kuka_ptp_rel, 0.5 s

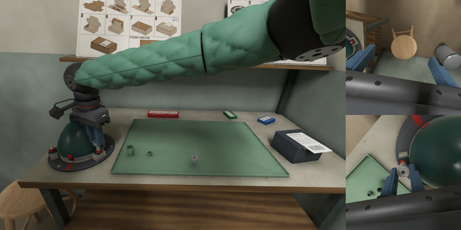R joints 62 24 -95 93 62 -75 100, 694 27 80, 0 0 -100, 45 89 0, 24. L joints 19 70 -30 124 69 -93 42, 571 438 296, 0 0 -100, 0 100 0, 110. Torso joints 930. Base. Camera 256 -224 401, 90 -1 -44, 1 -100 3

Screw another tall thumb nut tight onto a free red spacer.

R: PTP_REL {A1 -6.41, A2 -0.17, A3 8.65, A4 -0.24, A5 -5.12, A6 -5.75, A7 50.41}
R: GRIP(38.6)
L: PTP_REL {A1 0.02, A2 -0.06, A3 -0.04, A4 -0.10, A5 -0.03, A6 0.00, A7 -0.07}
